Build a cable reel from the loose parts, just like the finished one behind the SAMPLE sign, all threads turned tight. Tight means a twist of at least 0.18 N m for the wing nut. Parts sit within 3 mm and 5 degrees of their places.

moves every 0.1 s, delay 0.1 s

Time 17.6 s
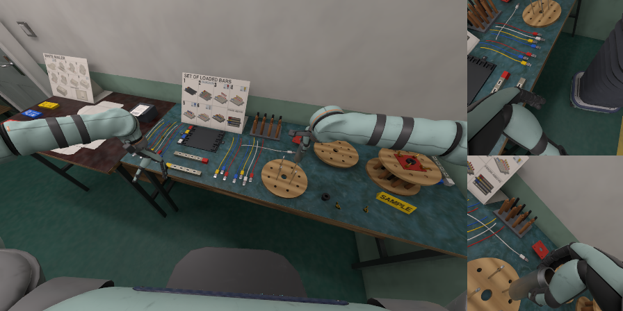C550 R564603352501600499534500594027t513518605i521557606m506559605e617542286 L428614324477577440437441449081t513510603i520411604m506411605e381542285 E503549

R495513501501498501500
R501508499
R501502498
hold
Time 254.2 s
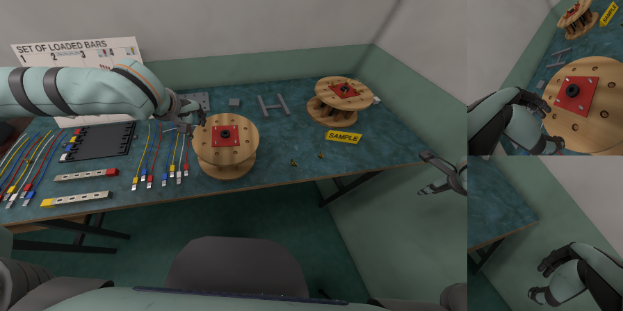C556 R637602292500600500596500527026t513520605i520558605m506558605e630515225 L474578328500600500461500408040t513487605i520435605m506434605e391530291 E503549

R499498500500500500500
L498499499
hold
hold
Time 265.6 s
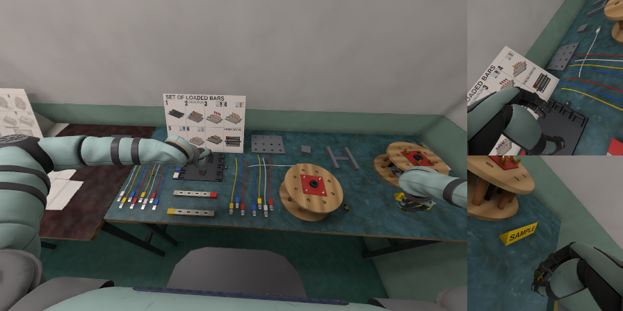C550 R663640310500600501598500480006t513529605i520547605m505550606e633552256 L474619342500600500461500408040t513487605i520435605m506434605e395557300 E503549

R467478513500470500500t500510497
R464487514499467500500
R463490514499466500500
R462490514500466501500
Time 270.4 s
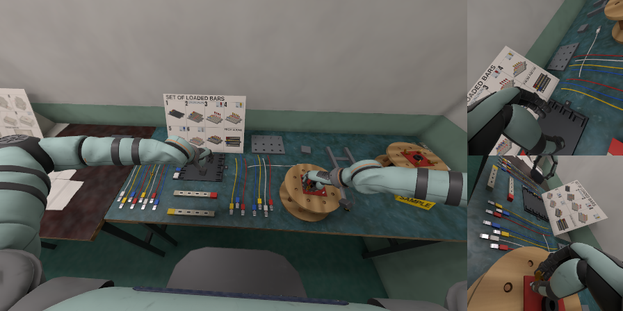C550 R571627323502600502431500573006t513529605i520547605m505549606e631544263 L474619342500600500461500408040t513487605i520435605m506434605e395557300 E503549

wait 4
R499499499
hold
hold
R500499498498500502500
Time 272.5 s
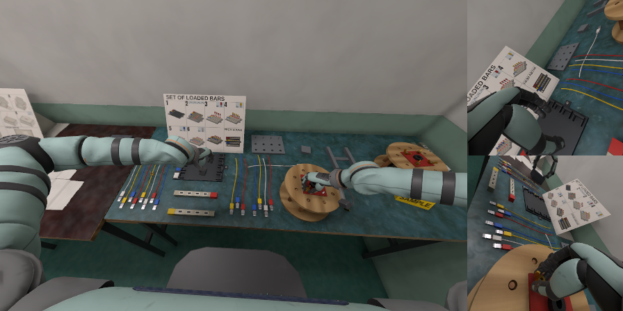C550 R572631323499600499431500573006t513529605i520547605m505549606e631545264 L474619342500600500461500408040t513487605i520435605m506434605e395557300 E503549

R498496500496503495500t499504499i500499500m500498499
R497494501491508490500t501500500i501500500m500499500
R497494501487524490500t500499500i500501500m500501500
R498494501487541492500t500498500i500502500m500501500
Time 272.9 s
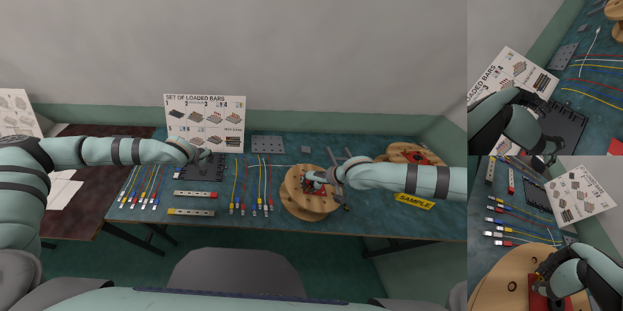C550 R571630323507599489440513579008t513529605i520548605m505551606e630545267 L474619342500600500461500408040t513487605i520435605m506434605e395557300 E503549

R499496500491552495500t500498500i500503500m500501499
R500497500497557498500t500497500i500503500m500502499
R501498499500558499500t500497500i500503500m500502499e491507516
R502499499501558500500
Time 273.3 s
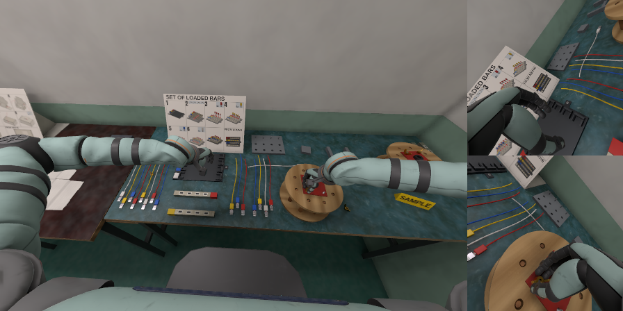C550 R571629323496597475513525596014t513526605i520551605m505555606e627548273 L474619342500600500461500408040t513487605i520435605m506434605e395557300 E503549

R503499500501556500500m499500499
R503499500500546499500m499499499
R501495500500509499500m499499499
R499491499500470500500m499498499
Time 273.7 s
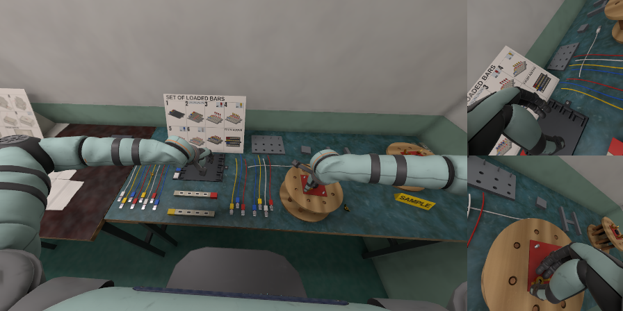C550 R571629323482597483572525565017t513525605i520552605m504556606e622551280 L474619342500600500461500408040t513487605i520435605m506434605e395557300 E503549

R498488498500450500500m500498500e513488482
R498488498500445500500i500501500m501499500
R498492498500444500500
R498496499500443501500
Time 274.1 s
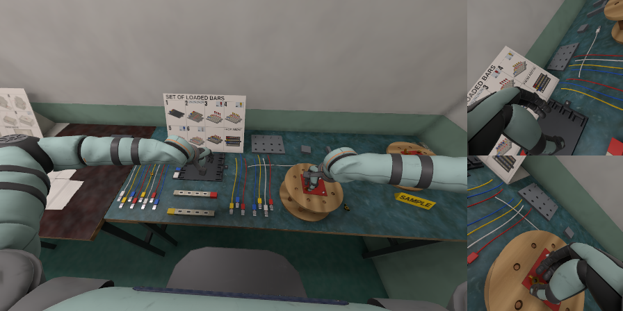C550 R571625323495597475520525595016t513525605i520552605m504554605e626546274 L474619342500600500461500408040t513487605i520435605m506434605e395557300 E503549

R498498499500443501500i500501500
R498498498500444501500
R498498497500445501500
R499498497501444501500
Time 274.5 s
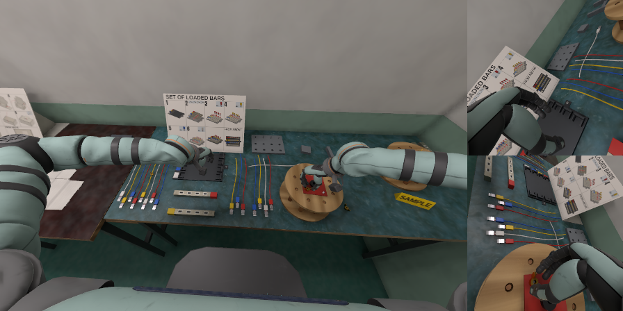C550 R571624322517597481434526571016t513525605i520553605m505554605e628543270 L474619342500600500461500408040t513487605i520435605m506434605e395557300 E503549

R500499497501444500500
R500499497500444500500
R500498497500443500500
R501498497500443500500
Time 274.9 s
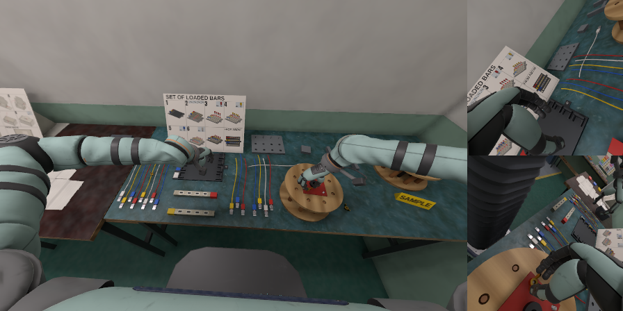C550 R571624322525597501403525498016t513525605i520554605m505554605e626545274 L474619342500600500461500408040t513487605i520435605m506434605e395557300 E503549

R501499498500444500500
R501499498500445500500e485505521
R501498498500446499500
R502500499500452499500
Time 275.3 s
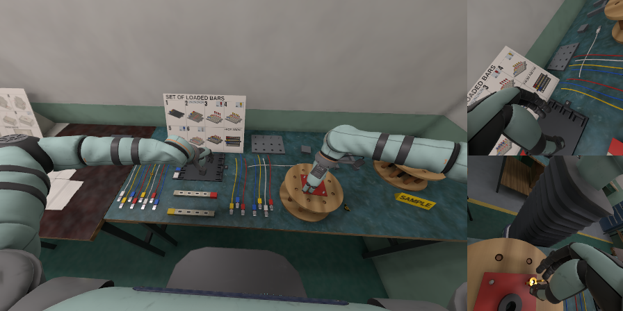C550 R572624322517597517430524433016t513525605i520554605m505554605e621549281 L474619342500600500461500408040t513487605i520435605m506434605e395557300 E503549

R500508499500484499500
R499514499500519499500
R499510499500542500500
R500502500501552500500
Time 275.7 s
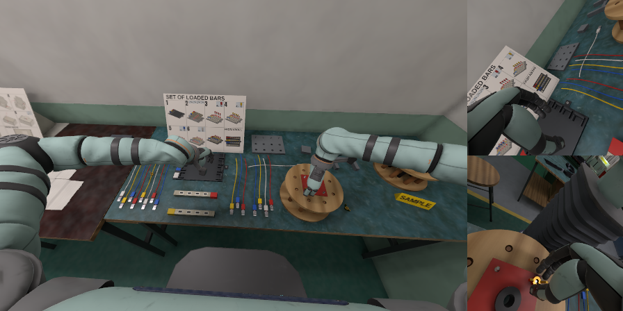C550 R572628322515597520443525422016t513525605i520554605m505554605e619552284 L474619342500600500461500408040t513487605i520435605m506434605e395557300 E503549

R500498500501556500500
R499498501500558500500m500498500e512491483
R499499501500558500500
R499499501501558500500
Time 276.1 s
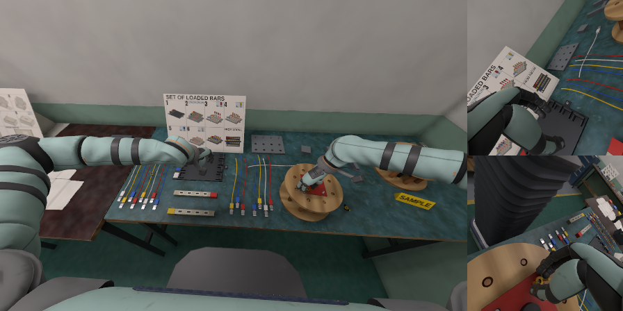C550 R572629322525597502404525491017t513525605i520554605m505556606e624550277 L474619342500600500461500408040t513487605i520435605m506434605e395557300 E503549

R499499501501559500500m500496499
R500498501501559500500
R501498500501558501500m500496499
R501499500501558501500
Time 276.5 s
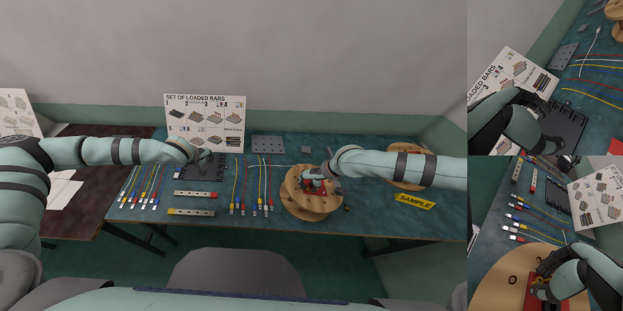C550 R571629322518597482432526569017t513524605i520554605m506555606e628546272 L474619342500600500461500408040t513487605i520435605m506434605e395557300 E503549

R501499500501558500500
R501498500501558499500m499495499
R501498500501559499500e491506516
R502498500501559500500
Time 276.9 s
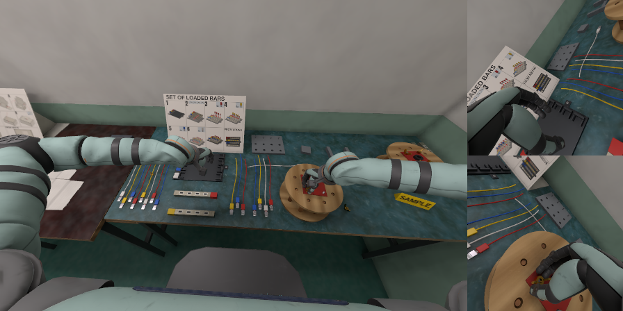C550 R571629323497597475509525596017t513524605i520554605m506555606e627549272 L474619342500600500461500408040t513487605i520435605m506434605e395557300 E503549

R502498500500558500500m500495498
R502499499500553499500
R501499498500533498500
R500498498
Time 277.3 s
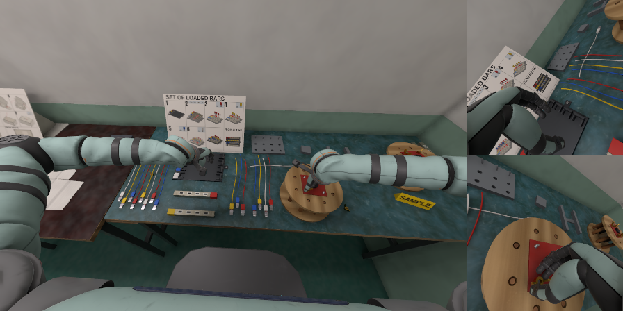C550 R571629323480597484576525560016t513524605i520554605m506553605e622551280 L474619342500600500461500408040t513487605i520435605m506434605e395557299 E503549

hold
R500498498501500500500
hold
hold
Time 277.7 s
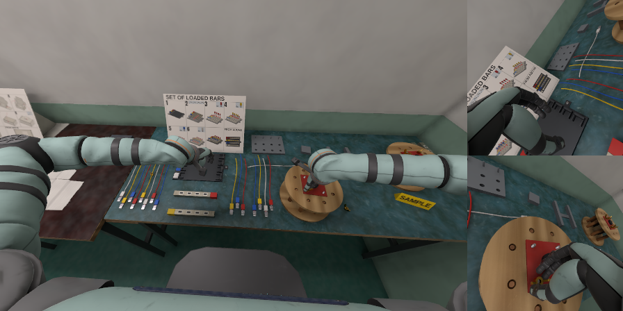C550 R571629323480597486578525557016t513524605i520554605m506553605e621551281 L474619342500600500461500408040t513487605i520435605m506434605e395557300 E503549

R498493500499479500500
R497488500499457500500
R497487499500448500500m499499499
R498489499501445500500m500503501
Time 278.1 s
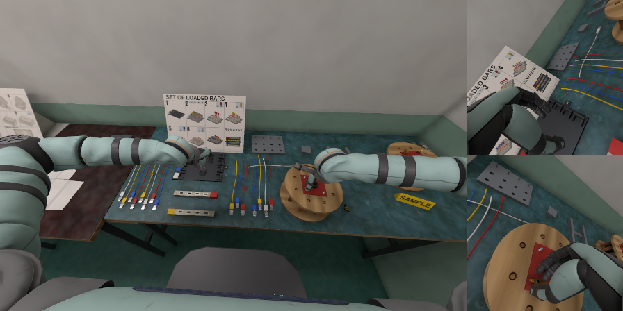C550 R571626323488597478549525584015t513524605i520554605m505550604e624550278 L474619342500600500461500408040t513487605i520435605m506434605e395557300 E503549

R498492499500444501500
R498496498500444501500e506488489
R498499498500444501500e503491494
R499499498500444500500
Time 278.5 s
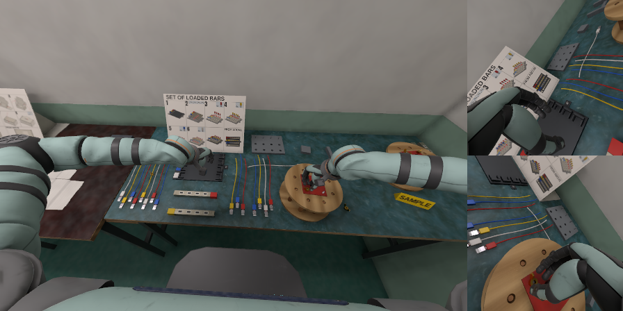C550 R571624323508597476469526592016t513525605i520554605m505553605e628546271 L474619342500600500461500408040t513487605i520435605m506434605e395557300 E503549

R499498497501444500500
R499499497500444501500
R500499497500444501500
R500498497500443500500
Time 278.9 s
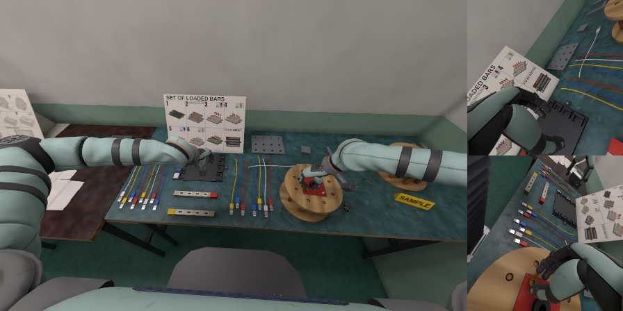C550 R571625323523597490411525538016t513525605i520554605m505553605e627545272 L474620342500600500461500408040t513487605i520435605m506434605e395557300 E503549

R500498497500443500500
R501498497500444500500
R501499497500444500500
R501499498500444500500
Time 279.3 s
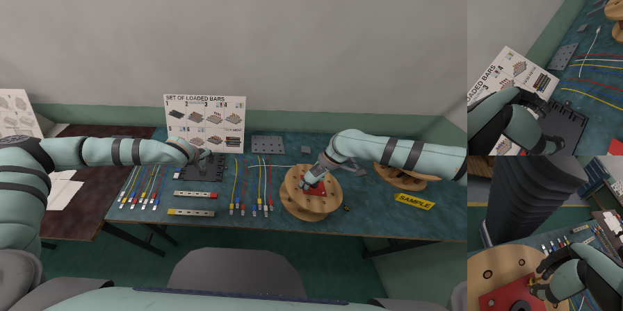C550 R572625322522597511413525457016t513525605i520554605m505553605e624550277 L474620342500600500461500408040t513487605i520435605m506434605e395557300 E503549

R502498499500446500500
R502500499500453499500
R500508499500484499500
R499514499500519499500e502505497
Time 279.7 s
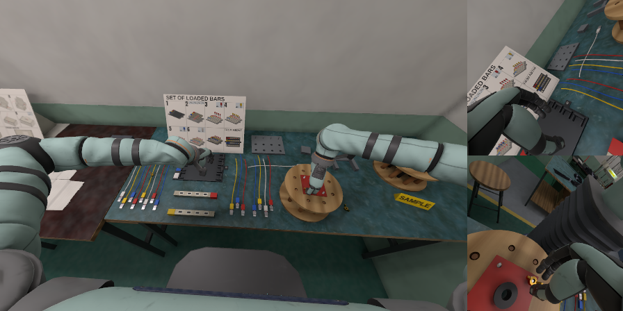C550 R572625323510597522460524412016t513525605i520554605m505553605e619553284 L474620342500600500461500408040t513487605i520435605m506434605e395557300 E503549

R499510499501542499500e507499492
R500502500501552500500e512497485
R499498500501556500500
R499498501500558500500
